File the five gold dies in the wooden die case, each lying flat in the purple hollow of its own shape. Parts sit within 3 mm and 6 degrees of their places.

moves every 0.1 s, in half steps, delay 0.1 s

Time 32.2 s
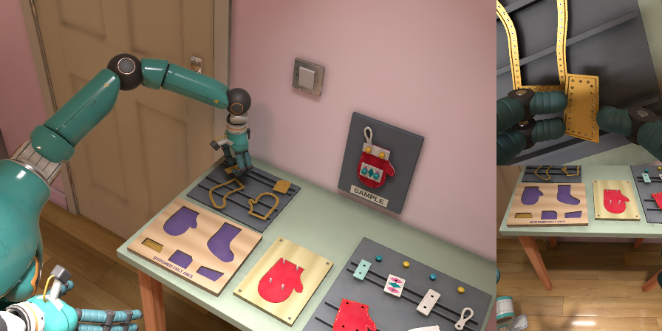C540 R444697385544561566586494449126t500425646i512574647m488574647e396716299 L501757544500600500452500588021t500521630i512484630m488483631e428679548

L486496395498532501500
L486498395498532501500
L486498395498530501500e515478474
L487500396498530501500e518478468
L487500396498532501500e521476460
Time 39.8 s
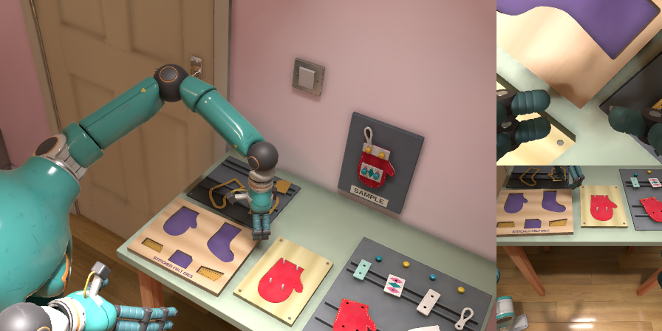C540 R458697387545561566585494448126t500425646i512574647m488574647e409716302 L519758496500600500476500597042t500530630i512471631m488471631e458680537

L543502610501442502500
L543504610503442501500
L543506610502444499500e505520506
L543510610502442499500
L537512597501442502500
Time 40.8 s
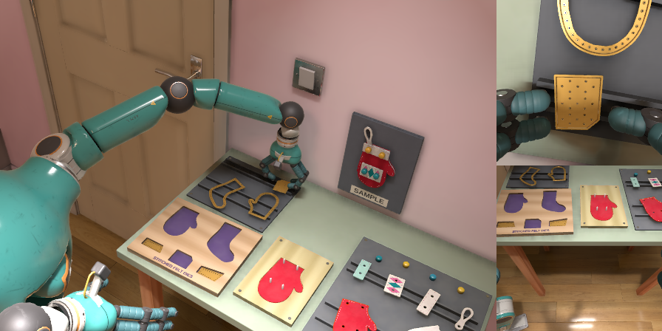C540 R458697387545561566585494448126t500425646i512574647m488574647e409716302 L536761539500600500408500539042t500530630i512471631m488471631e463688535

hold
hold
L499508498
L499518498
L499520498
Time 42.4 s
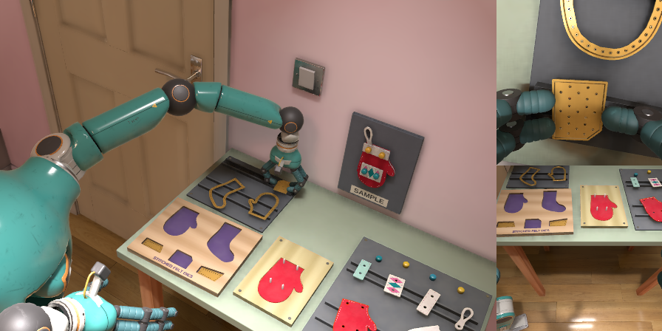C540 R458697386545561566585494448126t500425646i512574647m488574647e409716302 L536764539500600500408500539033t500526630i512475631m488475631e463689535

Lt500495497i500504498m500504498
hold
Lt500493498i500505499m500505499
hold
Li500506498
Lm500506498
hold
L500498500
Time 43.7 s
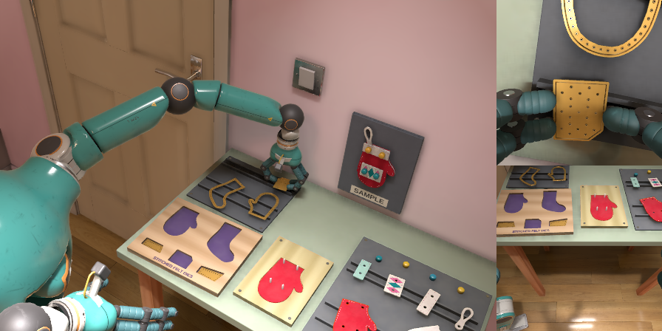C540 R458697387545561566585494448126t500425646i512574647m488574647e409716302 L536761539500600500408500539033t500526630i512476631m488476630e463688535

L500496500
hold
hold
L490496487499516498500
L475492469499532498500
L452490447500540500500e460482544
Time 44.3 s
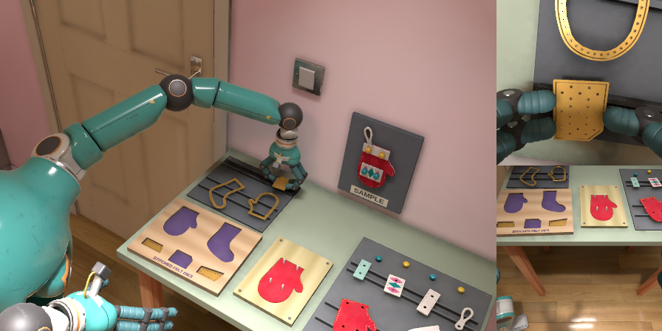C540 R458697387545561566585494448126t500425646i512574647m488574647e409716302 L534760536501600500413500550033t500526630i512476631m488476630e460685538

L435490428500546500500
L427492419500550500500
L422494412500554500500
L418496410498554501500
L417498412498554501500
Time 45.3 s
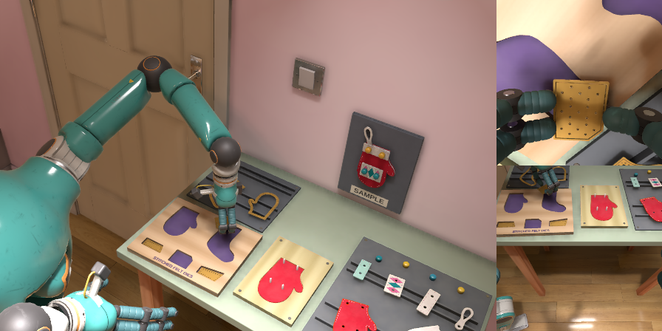C540 R458697387545561566585494448126t500425646i512574647m488574647e409716302 L491759490501600500495500600033t500526630i512476631m488476630e448682549

L420508413498554501500e525482467
L427510421498554501500e530480458
L438512434498554501500
L455512454499544503500
L474508470499534503500
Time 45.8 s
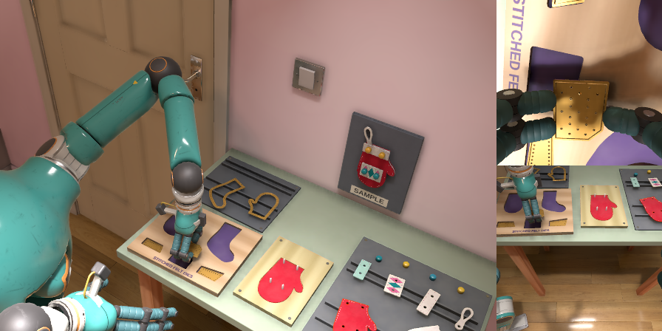C540 R458697386545561566585494448126t500425646i512574647m488574647e409716302 L472762470500600500545500589033t500526630i512476631m488476630e455677539

L487504486498518501500
hold
L500500500500500500500
hold
hold
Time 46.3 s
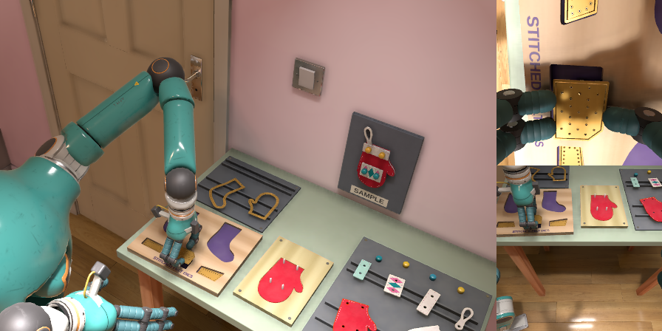C540 R458697387545561566585494448126t500425646i512574647m488574647e409716302 L471762469500600500550500587033t500526630i512476631m488476630e456676538

L496506500
L487512501
L489514500
L496512500
hold
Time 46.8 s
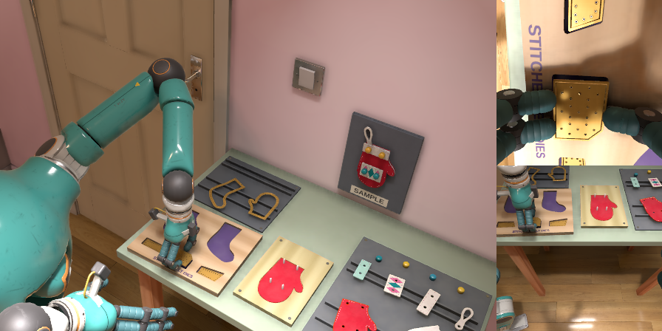C540 R458697387545561566585494448126t500425646i512574647m488574647e409716302 L469765469500600500550500587033t500526630i512476631m488476630e456676537

hold
hold
L500502500
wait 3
Lt500496498i500503499m500503499
Lt500500501i500501500m500501500
Lt500502500i500498500m500498500
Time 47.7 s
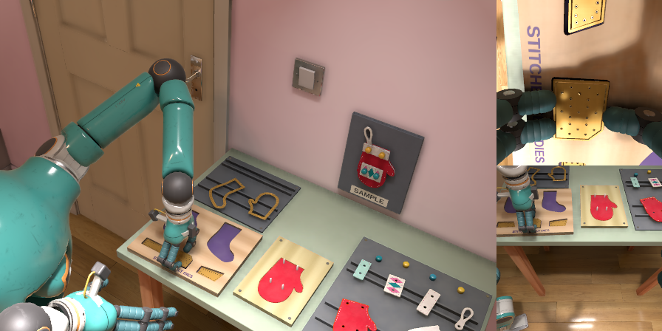C540 R458697387545561566585494448126t500425646i512574647m488574647e409716302 L469766469500600500550500587033t500526630i512476631m488476630e456677537

Lt500503500i500497500m500497500
Lt500504499i500496500m500496500
Li500497500m500497500
hold
hold
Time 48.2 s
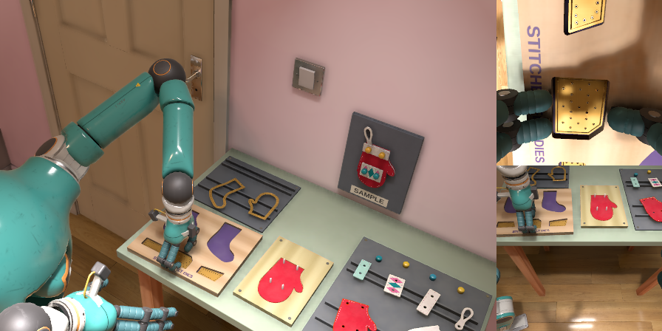C540 R458697387545561566585494448126t500425646i512574647m488574647e409716302 L469766469500600500550500587041t500530629i512472631m488472631e456677537

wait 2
L500492500
L502480504
L511464524
L520456546
L521464547502500499500
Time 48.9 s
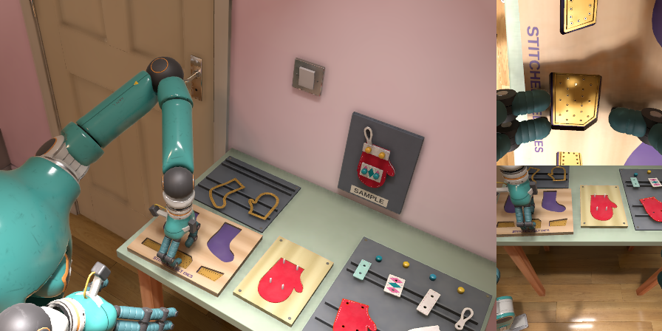C540 R458697386545561566585494448126t500425646i512574647m488574647e409716302 L471760473500600500550500587042t500530629i512472631m488472631e451678544

L517478538
L510490522
L503496507500500500500
hold
hold
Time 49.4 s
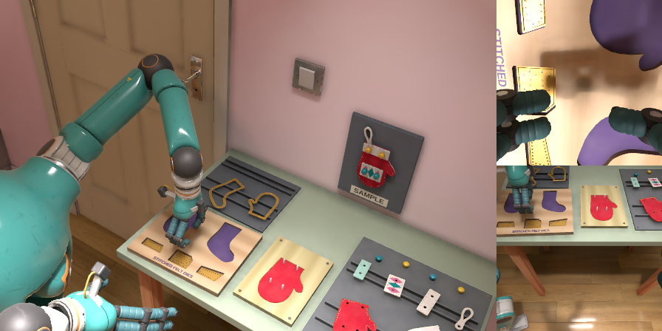C540 R458697387545561566585494448126t500425646i512574647m488574647e409716302 L473755480500600500550500587042t500530629i512472631m488472631e448680548

hold
Lt500505506i500494506m500494506
Lt500517514i500480514m500480514
Lt500530517i500465516m500465516
Lt500535510i500463509m500463509
hold
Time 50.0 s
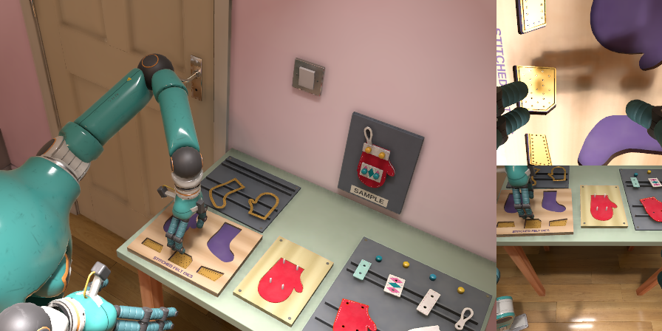C540 R458697387545561566585494448126t500425646i512574647m488574647e409716302 L473755480500600500550500587104t500559647i512438648m488438647e448680548

Lt500516499i500488499m500488499
hold
hold
L502498505500510500500t500496499i500505500m500505500
L506494513500522500500t500488499i500512500m500513500
L511492526500530500500t500489499i500512500m500512500
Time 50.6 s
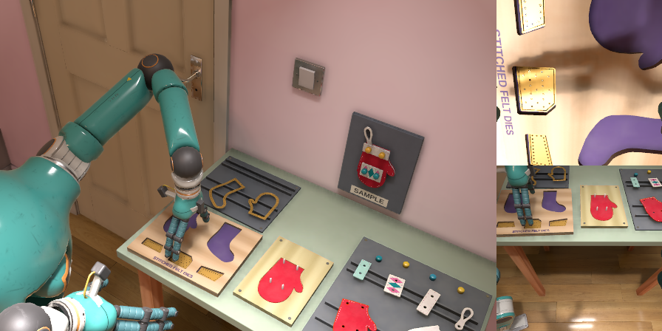C540 R458697386545561566585494448126t500425646i512574647m488574647e409716302 L474755481500600500557500582121t500569646i512432647m488432647e447680549

L515494535500534500500t500490500i500511500m500511500
L515496539500538500500t500493500i500511500m500512500
L515498539502538499500t500494500i500511500m500512500
L517500538501538497500t500495500i500511500m500512500
L517500538500538500500t500494500i500511500m500512500
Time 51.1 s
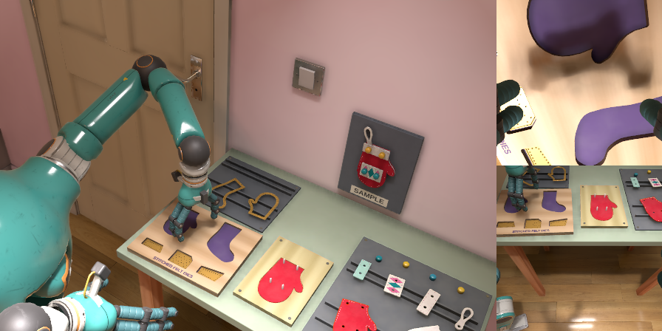C540 R458697387545561566585494448126t500425646i512574647m488574647e409716302 L478754490500600500579500561092t500557646i512448647m488449647e441686556

L515500539500538500500t500492500i500511500m500512500
L515500539500538500500t500491500i500511500m500512500
L517500538502538499500t500491500i500512500m500512500
L517500538502538499500t500491500i500512500m500512500
L515500539500540500500t500491500i500510500m500505500
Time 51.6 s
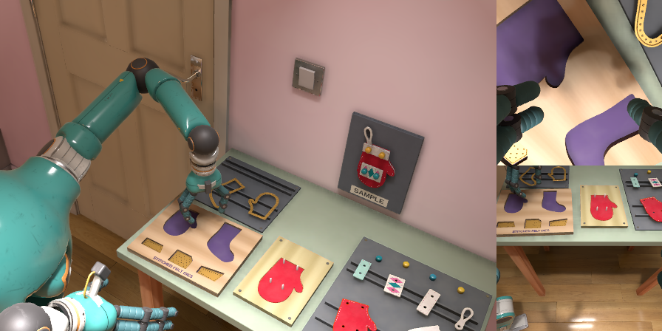C540 R458697387545561566585494448126t500425646i512574647m488574647e409716302 L482754500499600500596501529064t500546646i512464647m488466647e436690561

L515500539500538500500t500490500i500505500m500505500
L515500539502538499500t500488500i500504500
L515500539502538499500t500499500m500502500e484506509
L517500538500538500500t500497499i500505499m500504499
L517500538500538500500t500496500i500501500m500501500
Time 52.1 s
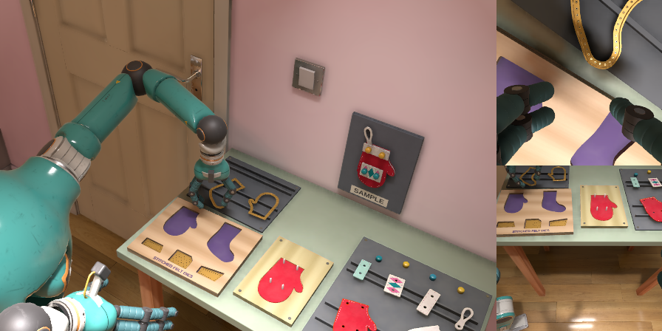C540 R458697387545561566585494448126t500425646i512574647m488574647e409716302 L487754511499600500600501492045t500535646i512473647m488472647e432694564

L517500538502540499500t500496499i500502499m500502499
L515500539502540499500t500493499i500504499m500504499
L515500539502538499500t500499500i500499500m500499500
L514500537500538500500t500496500i500501500m500501500
L514502537500538500500t500500501i500497501m500497501
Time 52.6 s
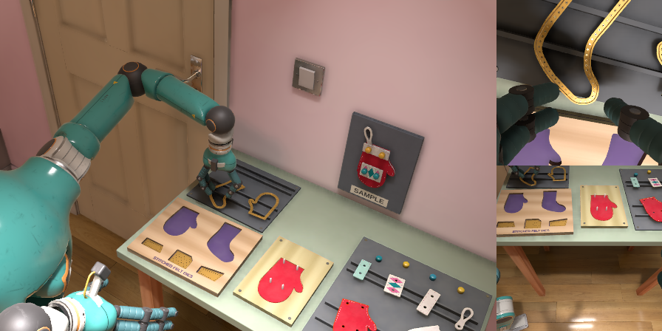C540 R458697387545561566585494448126t500425646i512574647m488574647e409716302 L491754522499600500590501457037t500529645i512475646m488475646e430696565

L515504539502538499500
L517506538502538499500
L516506537502538499500
L515508533501540502500
L510510528501538502500
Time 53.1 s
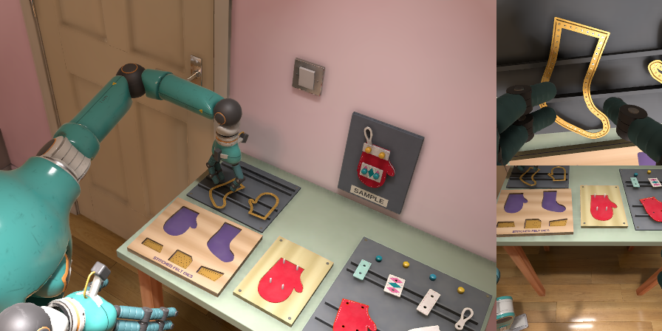C540 R458697387545561566585494448126t500425646i512574647m488574647e409716302 L496755533499600501566502425038t500529646i512473647m488473647e429697566

L508508518502530499500
L505506511502522499500
L502504504500512500500
hold
L500500500
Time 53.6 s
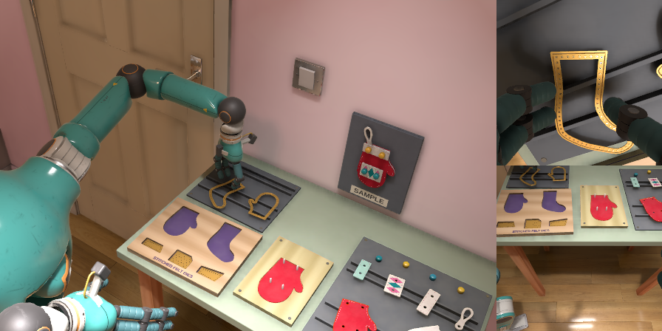C540 R458697387545561566585494448126t500425646i512574647m488574647e409716302 L497757536499600502552502415038t500529646i512473647m488473647e429698566

hold
L500500500
L497508499
L495516498500498500500
L496518500e495498502
L496516500e496498502
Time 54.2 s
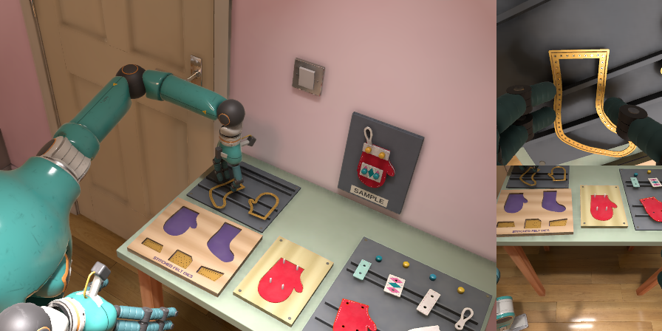C540 R458697387545561566585494448126t500425646i512574647m488574647e409716302 L496759536499600502553502415038t500529646i512473647m488473647e428698566

L497512499e498500501
L500508500e498500501
Le498500501
hold
L500500500
hold
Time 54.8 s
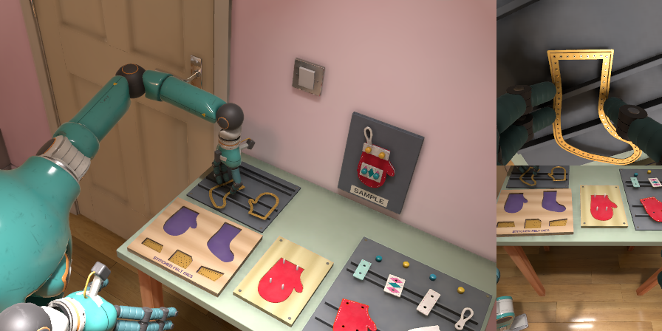C540 R458697387545561566585494448126t500425646i512574647m488574647e409716302 L496761536499600502553502415038t500528646i512473647m488473647e428698566

Lt500495500i500505500m500504500
Lt500489500m500505500
Lt500494500i500506500m500505500
Lt500494500i500506500m500505500
Lt500497499i500503499m500503499
Lt500492497i500506498m500506498
Lt500488496i500509497m500509497
Lt500488496
L500500500
L500494500
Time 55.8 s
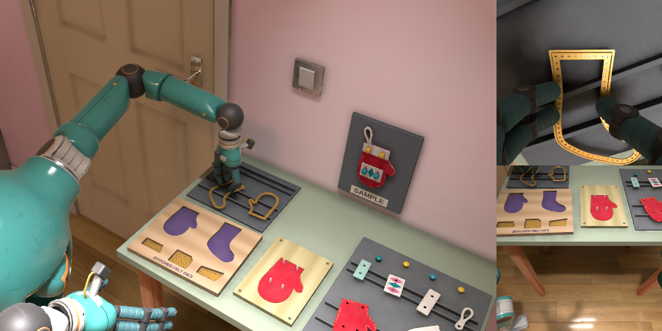C540 R458697386545561566585494448126t500425646i512574647m488574647e409716302 L496761536499600502553502415029t500522646i512477647m488476647e428698566

L500486500
L500482500
L500482500
L500488500
hold
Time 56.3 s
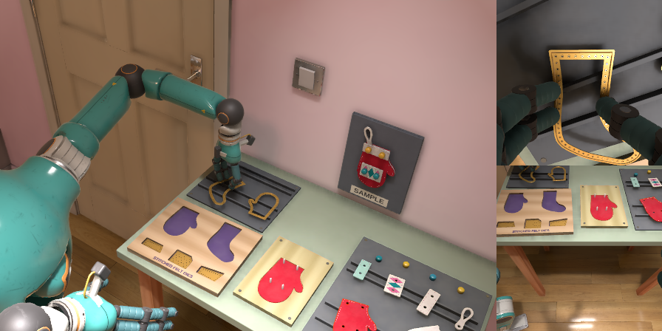C540 R458697387545561566585494448126t500425646i512574647m488574647e409716302 L496757536499600502553502415029t500522646i512477647m488476647e428698567

hold
hold
L499496487500494500500
L498492470500488500500
L495492441500482500500
L493494416500480500500
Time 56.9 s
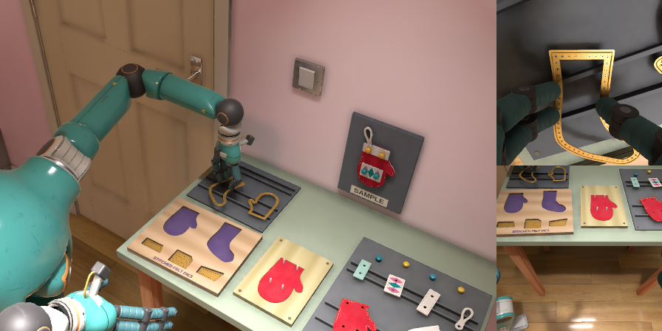C540 R458697387545561566585494448126t500425646i512574647m488574647e409716302 L496756531499600502558502419029t500522646i512477647m488476647e430696565

L491494406500478500500
L491496406498478501500
L491502406498478501500
L492506407498478501500
L492508418498478501500e541470460
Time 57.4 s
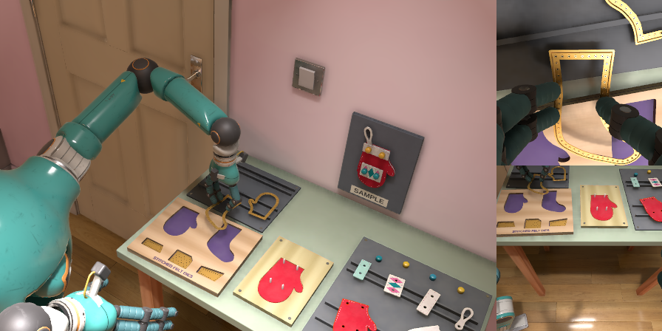C540 R458697387545561566585494448126t500425646i512574647m488574647e409716302 L493756503499600502575502434029t500522646i512477647m488476647e442685556

L494512433498480501500
L495512454498484501500
L497510473500488500500
L500506489500492500500
L501502497
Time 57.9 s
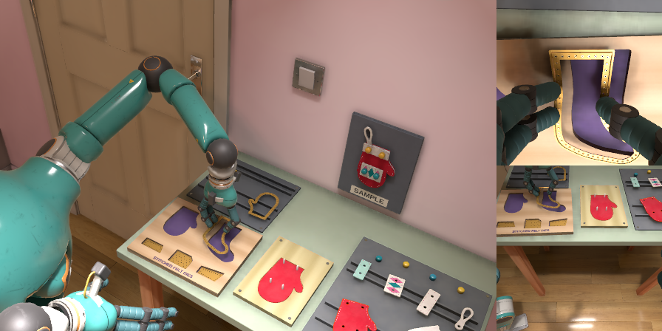C540 R458697386545561566585494448126t500425646i512574647m488574647e409716302 L492758492498600502583502445029t500522646i512477647m488476647e448681549

hold
hold
L505502498
L512506492
L516508491497502499500
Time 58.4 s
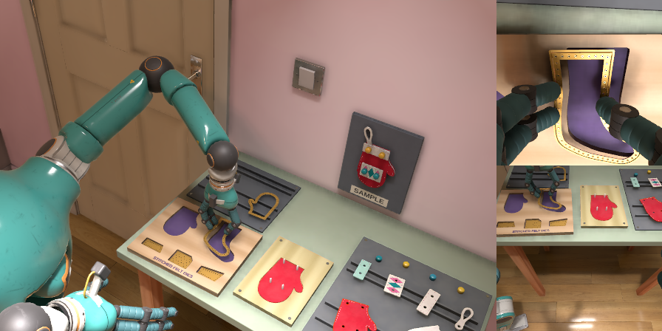C540 R458697387545561566585494448126t500425646i512574647m488574647e409716302 L493759491498600501584502445029t500522646i512477647m488476647e449681548

L516508491
L508508494
L502508499
hold
L500502500
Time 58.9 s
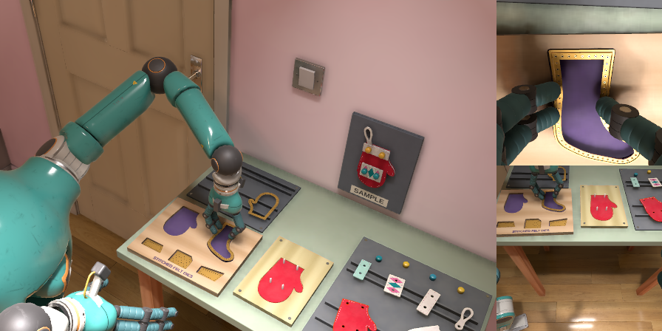C540 R458697387545561566585494448126t500425646i512574647m488574647e409716302 L495761490499600500583501445029t500522646i512477647m488476647e451680546

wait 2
Li500509497
Lt500492497i500506498m500506498
Lt500500499i500501499m500501499
Lt500505499i500497499m500498499
Lt500506500i500496500m500497500
Li500496500
Lt500502500i500498500
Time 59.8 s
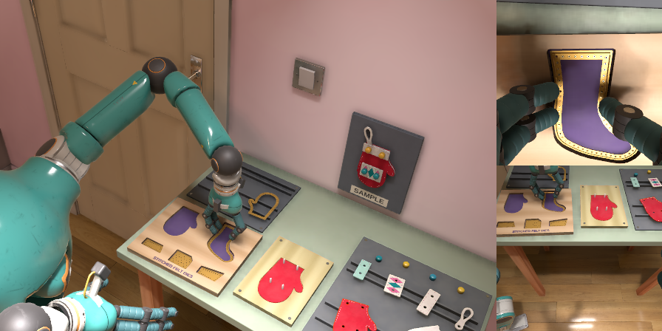C540 R458697387545561566585494448126t500425646i512574647m488574647e409716302 L495761490499600500583501445036t500527645i512474647m488475646e451680546

hold
hold
L500496500t500504500i500496500m500495500
L501492502t500509500i500491500m500491500
L509484509
L520476524
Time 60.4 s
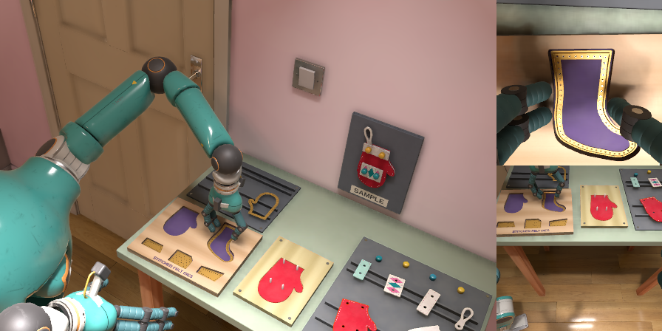C540 R458697386545561566585494448126t500425646i512574647m488574647e409716302 L496759491499600500583501445051t500535645i512467647m488467647e450680546

L538476546
L555482563
L562488571m500499500
L563494573
L563500573502502499500
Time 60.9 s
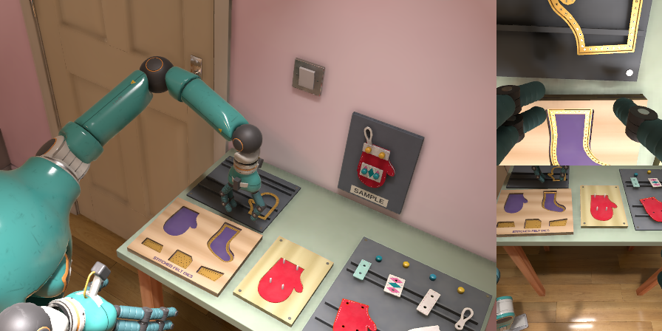C540 R458697387545561566585494448126t500425646i512574647m488574647e409716302 L510755507499600500583501445055t500537645i512465646m488465647e449681548

L560504570
L552508562e517508488
L543512553
L532514536
L518510520502500499500
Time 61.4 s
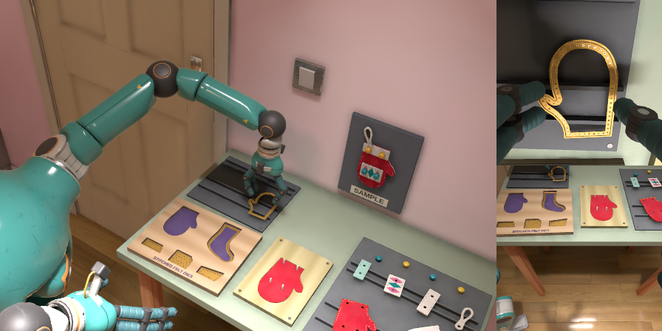C540 R458697387545561566585494448126t500425646i512574647m488574647e409716302 L523757522499600500583501444055t500537645i512465646m488465647e454683544

L508504508
hold
L500500500
hold
L500502500
L500508500
L500516500
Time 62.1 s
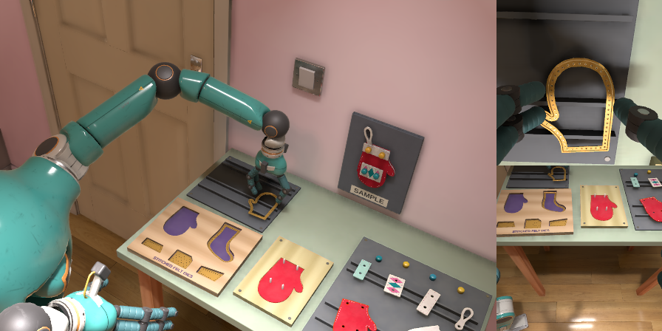C540 R458697387545561566585494448126t500425646i512574647m488574647e409716302 L525758524499600501583501444055t500537645i512465646m488465647e454683543

L500516500
L500514500
hold
hold
L501502502500498500500
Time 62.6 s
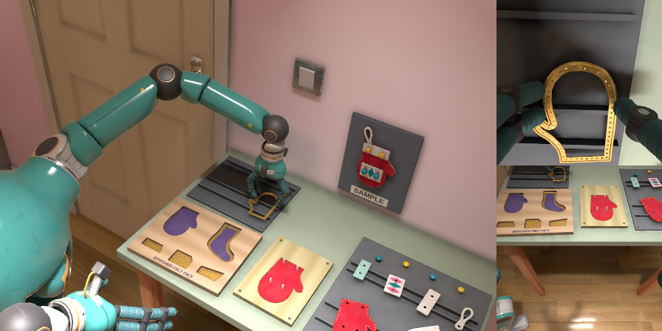C540 R458697387545561566585494448126t500425646i512574647m488574647e409716302 L525761523499600501583501444055t500537645i512465646m488465647e455683543

hold
Lt500496500i500504500m500504500
Lt500493500i500506500m500507500
Lt500496500i500503500m500503500
Lt500493499i500506499m500507499
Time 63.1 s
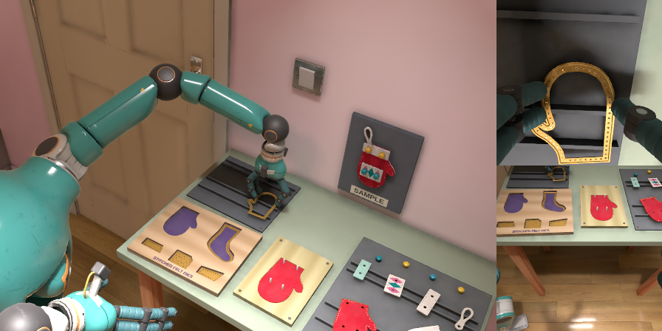C540 R458697387545561566585494448126t500425646i512574647m488574647e409716302 L524761524499600501583502445048t500533645i512468647m488467647e455683543

Lt500489497i500509498m500510498
Lm500510498
Lt500490498i500506499
hold
hold
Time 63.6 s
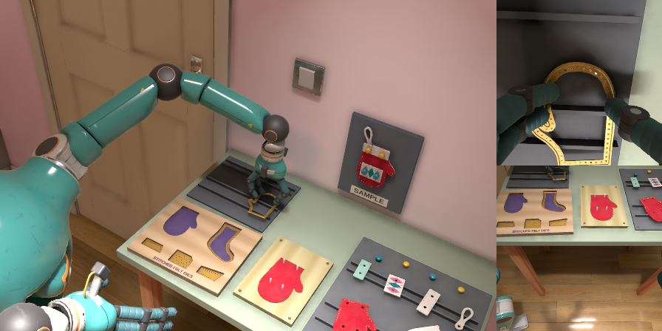C540 R458697386545561566585494448126t500425646i512574647m488574647e409716302 L525761524499600501583501445040t500529645i512477645m488468646e455683543

hold
L500494500
L500488500
L500484500
L500484500
